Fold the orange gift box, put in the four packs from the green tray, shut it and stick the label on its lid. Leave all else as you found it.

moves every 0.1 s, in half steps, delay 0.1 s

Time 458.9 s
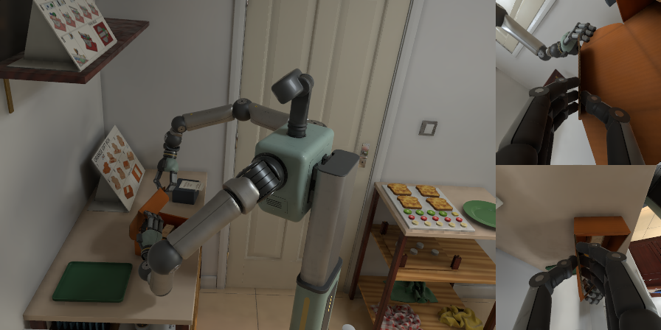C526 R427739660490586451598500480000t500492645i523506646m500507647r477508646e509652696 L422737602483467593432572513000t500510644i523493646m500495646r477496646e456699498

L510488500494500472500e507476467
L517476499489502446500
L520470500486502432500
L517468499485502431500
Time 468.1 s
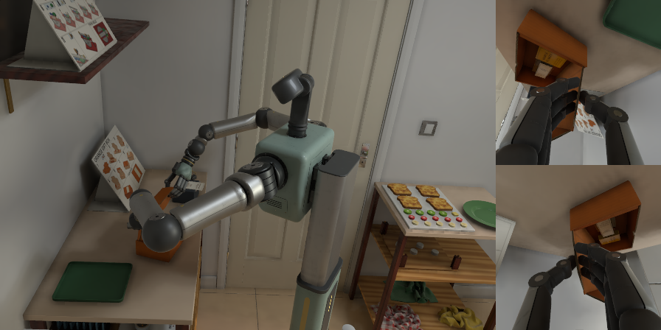C526 R435740657454573449574500433000t500491645i523504644m500506647r477508646e537669718 L417741590477575562406499465000t500508644i523493646m500493646r477493646e458664477

R508500474488524511500 L519498518518480507500i500512494r500508496
R508502474488524511500 L519500518518480507500
R508502474487524512500e528532504 L520500520519482508500i500516493r500506497
R509502473488524514500e524528502 L520500520517482509500
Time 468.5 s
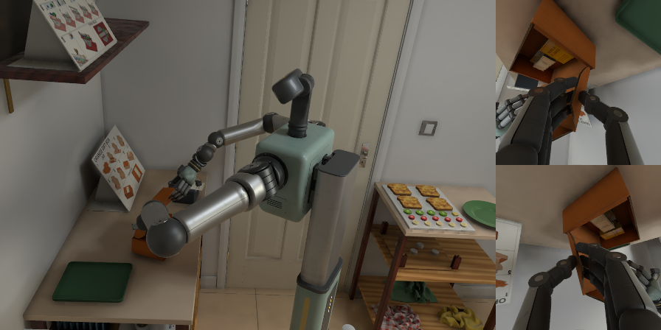C526 R436741654439565455560500420000t500491645i523506646m500506647r477506646e545675720 L419741592463566565413500450000t500508644i523491647m500493646r477494645e461665475

R509502473491524514500i500485493r500490495e522532499 L521502521517482509500
R508504474492524513500 L521504521517482512500
R508504474492524513500i500481491r500493496 L520504520517484512500t500481490i500518491m500512494
R508506471492522516500 L522506519517484512500
